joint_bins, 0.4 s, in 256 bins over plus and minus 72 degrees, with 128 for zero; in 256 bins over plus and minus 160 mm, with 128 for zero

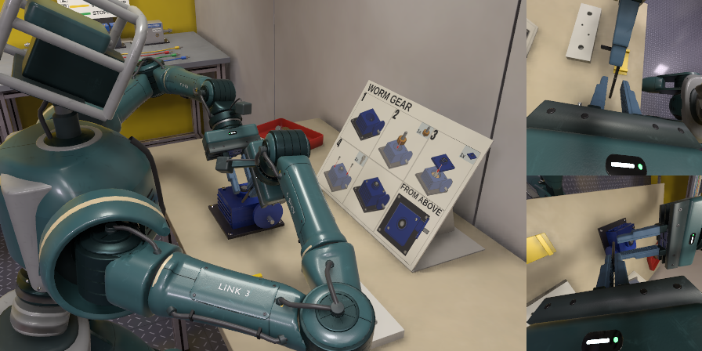R joints 83 46 -64 127 -75 65 -99, 341 -16 177, 1 71 -71, -1 71 71, 4. L joints 100 52 -86 129 -66 53 -18, 336 30 163, -1 -70 -71, -100 2 -1, 24. Torso joints 314. Base. Camera 29 -831 666, 33 82 -47, 92 -38 -2

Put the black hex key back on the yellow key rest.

128 128 128 128 128 128 128 1 126 123 125 128 121 124 133 55 128 128 128 128
